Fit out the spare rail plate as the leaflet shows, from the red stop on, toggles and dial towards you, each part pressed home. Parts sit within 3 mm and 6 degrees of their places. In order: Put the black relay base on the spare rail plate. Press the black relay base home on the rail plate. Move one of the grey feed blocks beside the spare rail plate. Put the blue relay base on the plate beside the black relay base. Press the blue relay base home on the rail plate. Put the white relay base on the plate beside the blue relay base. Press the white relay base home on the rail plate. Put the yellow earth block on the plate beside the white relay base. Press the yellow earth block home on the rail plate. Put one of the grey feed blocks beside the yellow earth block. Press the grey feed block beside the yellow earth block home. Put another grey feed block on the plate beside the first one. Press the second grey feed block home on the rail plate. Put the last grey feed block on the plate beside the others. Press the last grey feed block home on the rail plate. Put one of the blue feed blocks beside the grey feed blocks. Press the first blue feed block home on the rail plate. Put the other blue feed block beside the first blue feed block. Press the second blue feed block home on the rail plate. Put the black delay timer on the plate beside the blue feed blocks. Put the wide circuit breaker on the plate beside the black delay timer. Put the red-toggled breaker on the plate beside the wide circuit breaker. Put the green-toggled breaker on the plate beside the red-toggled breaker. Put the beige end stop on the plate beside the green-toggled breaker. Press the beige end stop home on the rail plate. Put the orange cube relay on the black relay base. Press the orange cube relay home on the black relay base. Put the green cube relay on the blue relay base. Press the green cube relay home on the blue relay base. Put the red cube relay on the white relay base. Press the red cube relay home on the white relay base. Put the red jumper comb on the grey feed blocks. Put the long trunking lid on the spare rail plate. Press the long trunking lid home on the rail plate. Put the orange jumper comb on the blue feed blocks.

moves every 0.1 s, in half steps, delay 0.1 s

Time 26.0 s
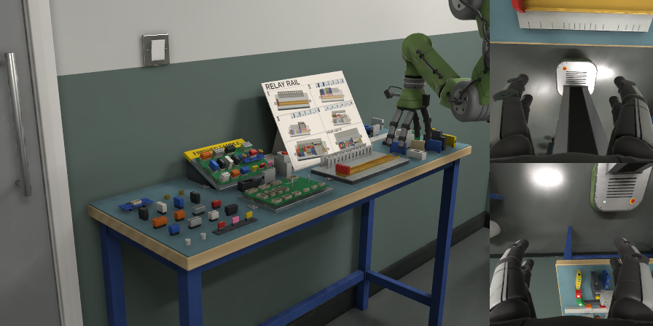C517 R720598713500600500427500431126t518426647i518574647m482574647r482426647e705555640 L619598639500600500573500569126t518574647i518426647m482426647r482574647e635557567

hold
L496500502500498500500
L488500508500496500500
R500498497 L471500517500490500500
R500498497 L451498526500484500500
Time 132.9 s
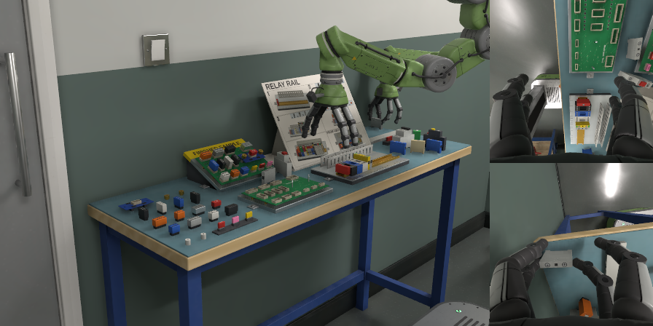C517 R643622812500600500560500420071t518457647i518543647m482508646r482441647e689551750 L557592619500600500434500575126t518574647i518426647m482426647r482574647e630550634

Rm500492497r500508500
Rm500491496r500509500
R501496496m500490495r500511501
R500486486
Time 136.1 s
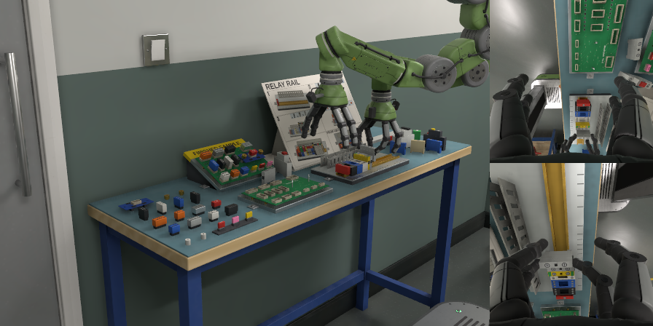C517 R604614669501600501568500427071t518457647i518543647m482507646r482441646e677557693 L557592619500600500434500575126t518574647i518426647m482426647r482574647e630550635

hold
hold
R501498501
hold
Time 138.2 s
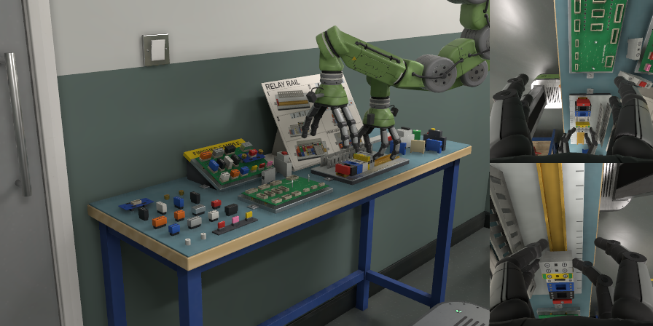C517 R603618667501600500568499427071t518457647i518543647m482507646r482441646e675556691 L557592619500600500434500575126t518574647i518426647m482426647r482574647e630550635

hold
hold
R504498501
hold
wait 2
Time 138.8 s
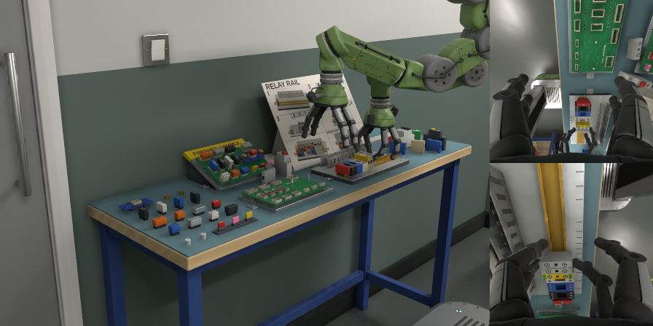C517 R603618667501600500568499427071t518457647i518543647m482507646r482441646e675556691 L557592619500600500434500575126t518574647i518426647m482426647r482574647e630550635

Rm500506499r500495500
hold
Rm500506499
Rm500509501r500496500
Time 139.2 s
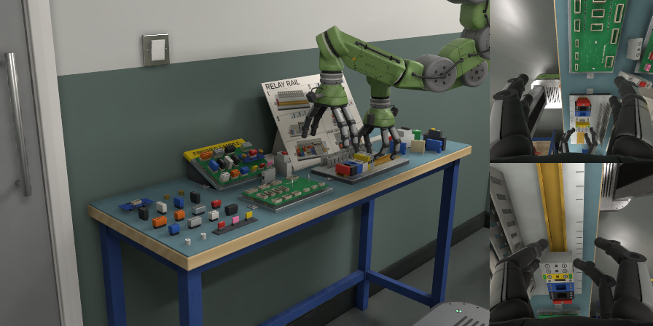C517 R603618667501600501568499427071t518457647i518543647m482511645r482438646e675556691 L557592619500600500434500575126t518574647i518426647m482426647r482574647e630550635

Rm500507502
R503500500m500504502r500497501
Rr500498501
hold
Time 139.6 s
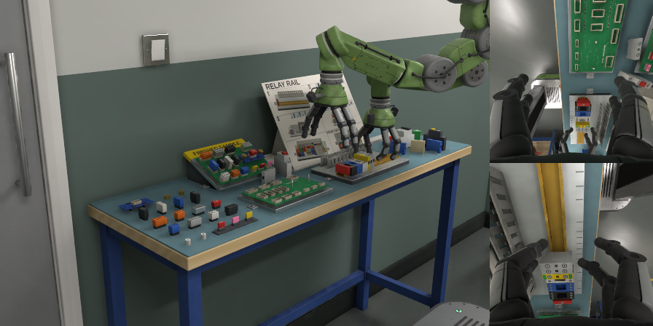C517 R603618667501600501568500427071t518457647i518543647m482518646r482433646e675556691 L557592619500600500434500575126t518574647i518426647m482426647r482574647e630550635

hold
R503484500
R503470500
R503468500
R504476501
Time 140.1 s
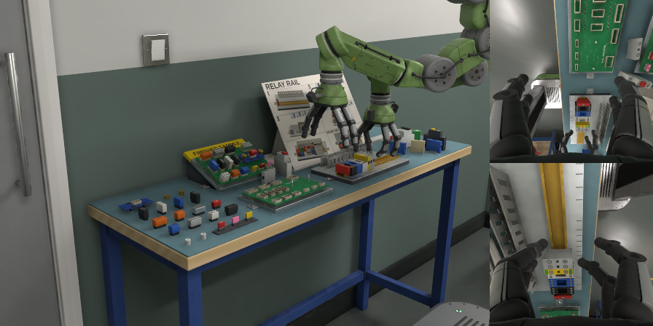C517 R603614667501600500568500427071t518457647i518543647m482518647r482433647e675556691 L557592619500600500434500575126t518574647i518426647m482426647r482574647e630550635

R503484500
hold
hold
hold
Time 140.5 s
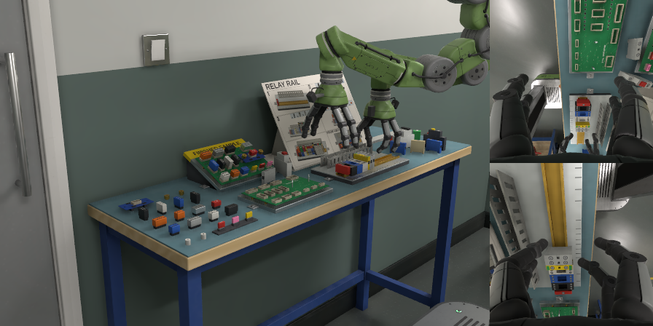C517 R603612667501600500568500427071t518457647i518543647m482518647r482433647e675555691 L557592619500600500434500575126t518574647i518426647m482426647r482574647e630550635

Rt500503500i500497500m500504500r500502500
Rt500508500i500492500r500508500
Rt500512500i500488500m500503500r500511500
Rt500512500i500488500r500511500
Rt500512500i500488500r500511500
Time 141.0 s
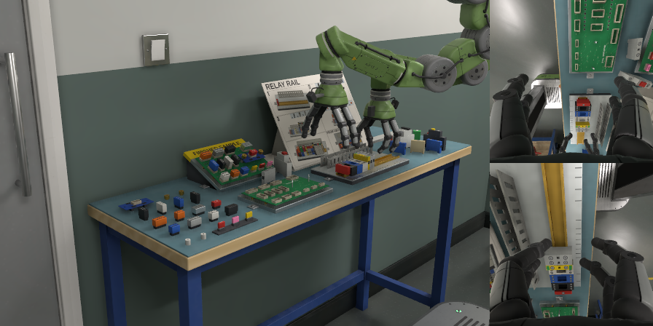C517 R603612667501600501568500427056t518464647i518537647m482521647r482440647e675555691 L557592619500600500434500575126t518574647i518426647m482426647r482574647e630550635

Rt500505500i500489500r500511500
Rt500506500i500494500r500511500
Rt500504500i500495500r500511500
Rr500511500
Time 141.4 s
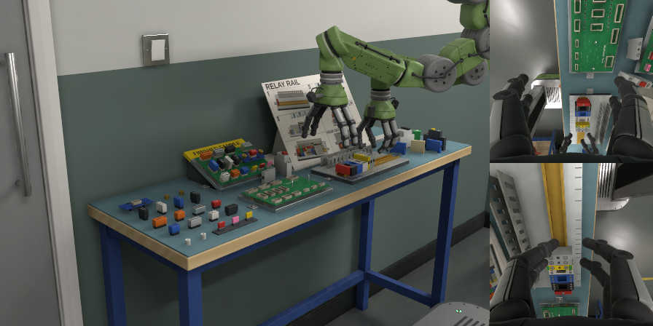C517 R603612667501600501568500427033t518475647i518524647m482521647r482453647e675555691 L557592619500600500434500575126t518574647i518426647m482426647r482574647e630550635

Rr500512500
Rr500512500
Rr500512500
Rt500501500m500499500r500505500
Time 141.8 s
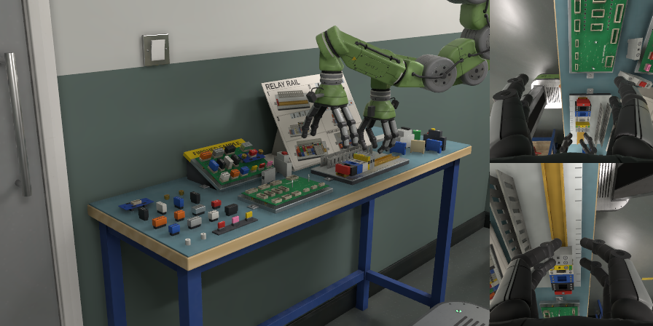C517 R603612667501600501568500427027t518478647i518521647m482521647r482467647e675555691 L557592619500600500434500575126t518574647i518426647m482426647r482574647e630550635

Rt500505498i500494498m500494498r500504498
R501498501t500500499i500500499m500501500r500506500
Rt500499500i500501500m500502500
R500500503i500503501m500503501
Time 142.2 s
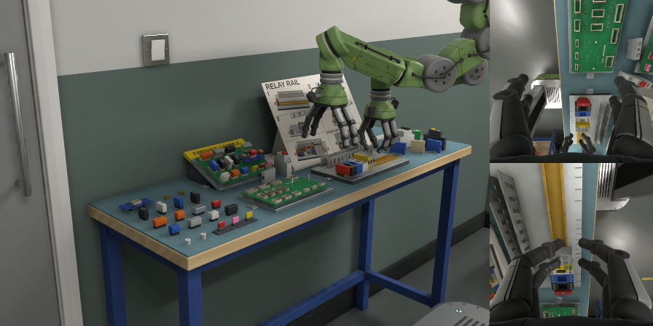C517 R603612667501600501568500427021t518481646i518518646m482519646r482475646e675555691 L557592619500600500434500575126t518574647i518426647m482426647r482574647e630550635

R499500504t500499501r500502500
R497500506
R497498506
R497500506499500501500
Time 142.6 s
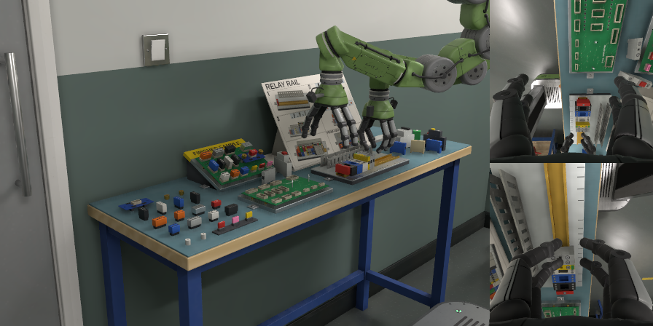C517 R602612668501600501568500427026t518479647i518521647m482522647r482478647e674555692 L557592619500600500434500575126t518574647i518426647m482426647r482574647e630550635

R496498507
R496500507
R496498507
R497500506
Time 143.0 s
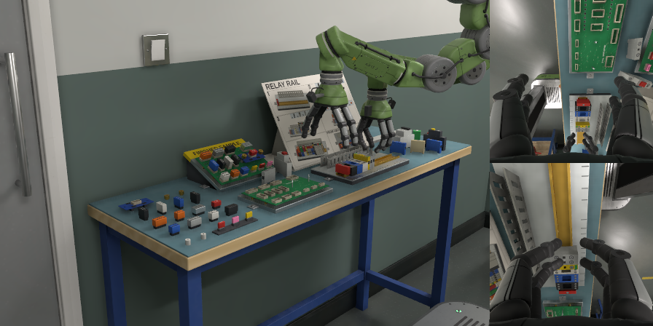C517 R600612669501600500568499427026t518479647i518521647m482522647r482478647e674555692 L557592619500600500434500575126t518574647i518426647m482426647r482574647e630550635

R496498507
R496498507
R496498504
R499500504
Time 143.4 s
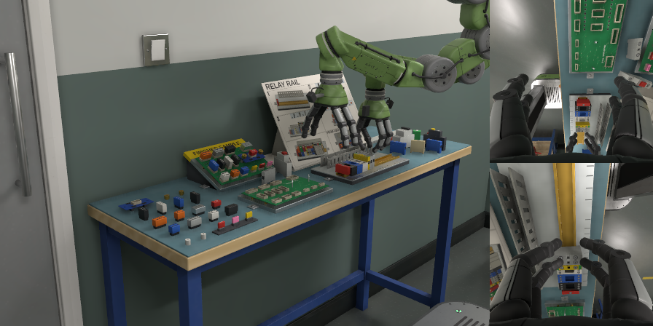C517 R599612671501600500568499427026t518479647i518521647m482522647r482478647e673554693 L557592619500600500434500575126t518574647i518426647m482426647r482574647e630550635

R499500504
R499500504
R500498503500498503500
hold
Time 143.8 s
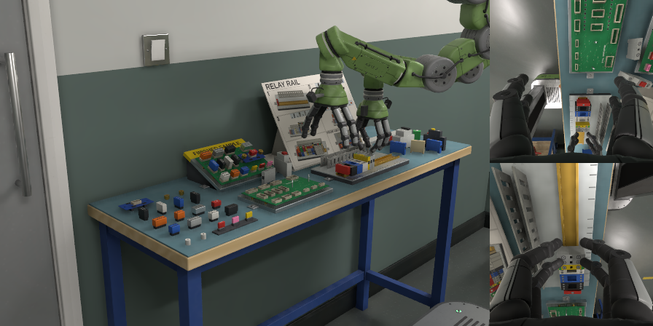C517 R598612672501600500568499427026t518479647i518521647m482522647r482478647e672554693 L557592619500600500434500575126t518574647i518426647m482426647r482574647e630550635

R503502500
R503508500
R503514500
R503516500
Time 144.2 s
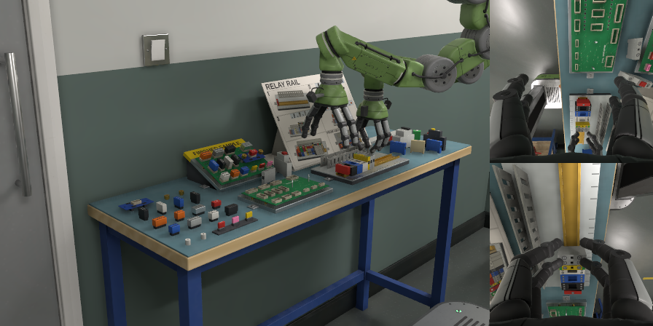C517 R598613672500600500569500427026t518479647i518521647m482522647r482478647e673554693 L557592619500600500434500575126t518574647i518426647m482426647r482574647e630550635

R504520501
R507528501
R507534501
R507536501r500499501
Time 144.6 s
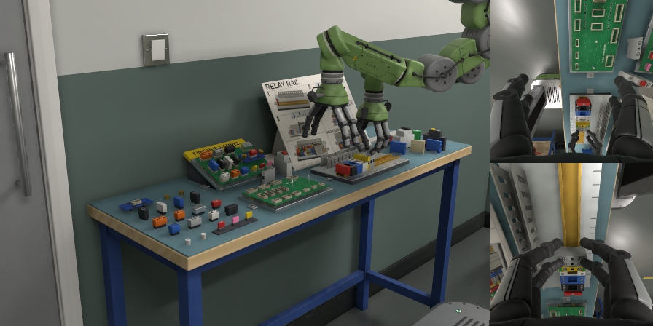C517 R598614672498600499569501427026t518479647i518521647m482522646r482479646e673555693 L558591619499600500434500575126t518574647i518426647m482426647r482574647e630550635

R507536501
Rm500499503
R506536503r500500503
hold
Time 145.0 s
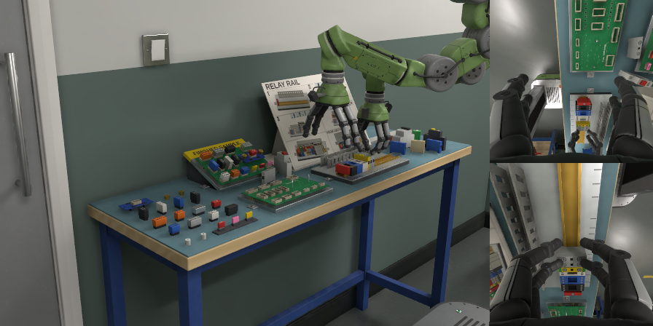C517 R598615672497600498568501427026t518479647i518521647m482522645r482478645e673555693 L558591619499600500434500575126t518574647i518426647m482426647r482574647e630550635

R506532503t500496500i500504500m500504504r500496503
R504516501t500491500i500510500m500511504r500488503
R503496500t500489500i500511500m500515504r500484503
R503488500m500518503r500482502
R504482501m500518502r500484501
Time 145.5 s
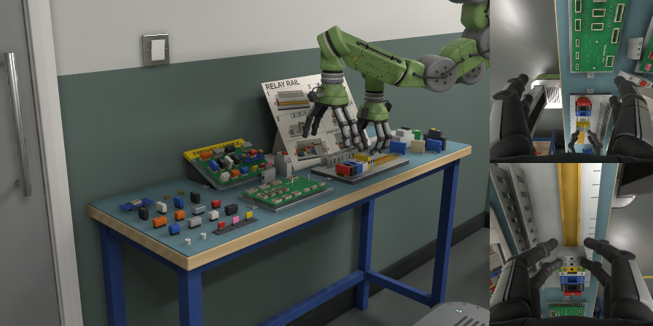C517 R598614672499600499569500427042t518470647i518529647m482524647r482474647e673555693 L558592619500600500434500575126t518574647i518426647m482426647r482574647e630550634

R506476503m500504499r500499499
R507478501m500497498r500504499
R506486500m500494498r500506499
hold
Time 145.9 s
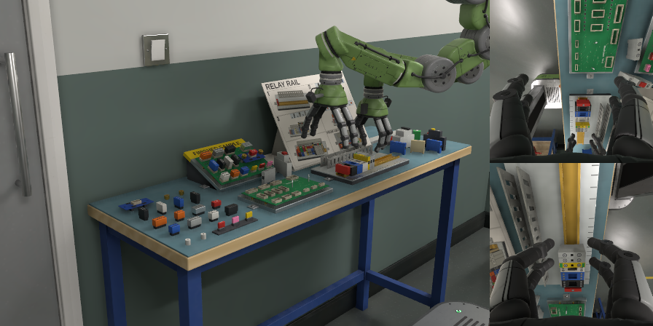C517 R598610672500600500569500427050t518467647i518533647m482537648r482463647e673554693 L557592619500600500434500575126t518574647i518426647m482426647r482574647e630550635

R500498500
hold
hold
hold
